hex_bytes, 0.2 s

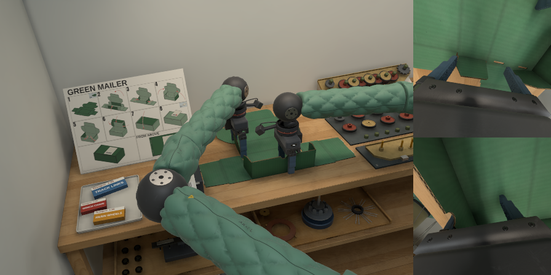R 190 763 980, 0 100 0, -19 0 98, 75. L 41 739 1067, 1 100 -4, 21 -4 -98, 106. Base. Camera 777, -5 55 84, 100 10 0

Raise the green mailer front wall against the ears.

8008058048008008004F88008727608008008000E8800800800
